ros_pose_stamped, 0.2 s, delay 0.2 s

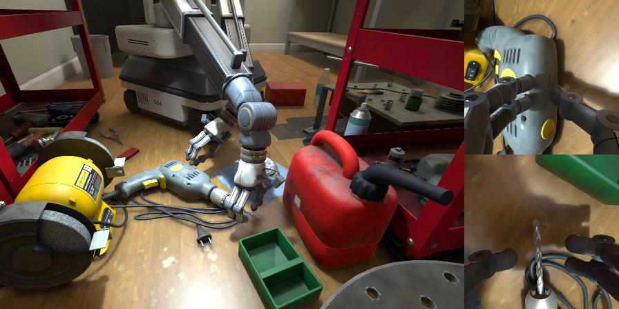R 612 -510 28, 10 -21 -97, -6 -98 21, 42, tips 0 -30 129, 12 29 131, -12 29 131. L 380 -440 66, -32 -65 -69, 4 72 -69, 13, tips 0 16 145, 12 -14 146, -12 -15 147. Camera 814 -897 467, -47 72 -52, 83 56 3
right_pose: {position: {x: 0.6121, y: -0.5104, z: 0.0277}, orientation: {x: 0.993, y: -0.026, z: 0.051, w: 0.107}}
right_gripper: {position: 0.0418}
right_thumb: {thumb_x: 0.0000, thumb_y: -0.0303, thumb_z: 0.1290}
right_index: {index_x: 0.0115, index_y: 0.0286, index_z: 0.1305}
right_middle: {middle_x: -0.0115, middle_y: 0.0286, middle_z: 0.1305}
left_pose: {position: {x: 0.3796, y: -0.4395, z: 0.0664}, orientation: {x: -0.080, y: -0.917, z: 0.364, w: 0.143}}
left_gripper: {position: 0.0132}
left_thumb: {thumb_x: 0.0000, thumb_y: 0.0156, thumb_z: 0.1455}
left_index: {index_x: 0.0115, index_y: -0.0143, index_z: 0.1464}
left_middle: {middle_x: -0.0115, middle_y: -0.0152, middle_z: 0.1473}

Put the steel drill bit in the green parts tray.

right_pose: {position: {x: 0.6120, y: -0.5105, z: 0.0276}, orientation: {x: 0.993, y: -0.026, z: 0.051, w: 0.107}}
right_gripper: {position: 0.0283}
right_thumb: {thumb_x: 0.0000, thumb_y: -0.0243, thumb_z: 0.1290}
right_index: {index_x: 0.0115, index_y: 0.0206, index_z: 0.1305}
right_middle: {middle_x: -0.0115, middle_y: 0.0206, middle_z: 0.1304}
left_pose: {position: {x: 0.3793, y: -0.4399, z: 0.0658}, orientation: {x: -0.080, y: -0.917, z: 0.364, w: 0.144}}
left_gripper: {position: 0.0138}
left_thumb: {thumb_x: 0.0000, thumb_y: 0.0153, thumb_z: 0.1454}
left_index: {index_x: 0.0115, index_y: -0.0146, index_z: 0.1465}
left_middle: {middle_x: -0.0115, middle_y: -0.0153, middle_z: 0.1464}
